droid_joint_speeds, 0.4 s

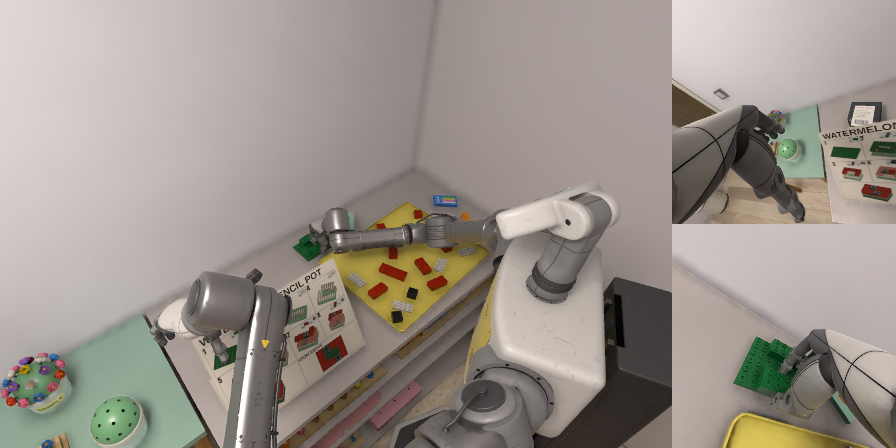R joints 30 38 -34 88 13 -79 71, 701 -367 824, 0 0 -100, 82 -57 0, 14, tips 15 28 134, 21 69 135, 7 49 67, -11 47 60. L joints 62 70 -29 124 71 -98 59, 605 298 1238, 0 0 -100, -100 0 0, 104, tips 9 10 133, 25 -112 135, 6 -113 135, -11 -113 131. Torso joints 762. Base. Camera 198 563 1913, 31 -67 -68, -91 -41 -1

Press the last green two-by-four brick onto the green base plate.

[0.02, 0.05, -0.02, 0.08, 0.05, -0.06, 0.02, 0.99, -0.008, -0.079, 0.027, 0.001, 0.069, 0.029, 0.000, 0.000, 0.000, 0.000, 0.000, 0.000, 0.00, 0.01, 0.01, 0.01, 0.01, 0.00, 0.00, 0.00, 0.000, 0.000, 0.000, 0.000, 0.000, 0.000, 0.000, 0.000, 0.000, 0.000, 0.000, 0.000, -0.001, 0.000, 0.000, 0.000]
